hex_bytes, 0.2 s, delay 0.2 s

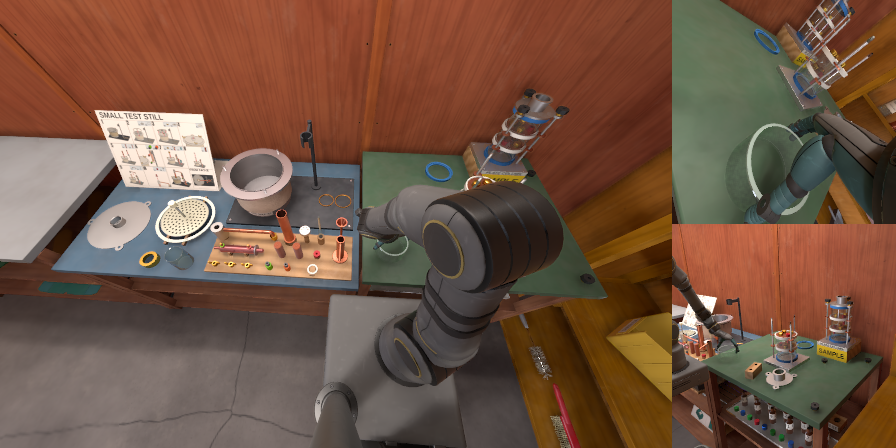R 180 623 336, 0 100 0, 93 0 38, 81, tips 13 -21 97, 18 94 102, 4 88 105. Base. Camera 667, 0 84 54, 100 0 0

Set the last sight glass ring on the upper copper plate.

80580778280080080002A8018338098007E68068007D880C800800800
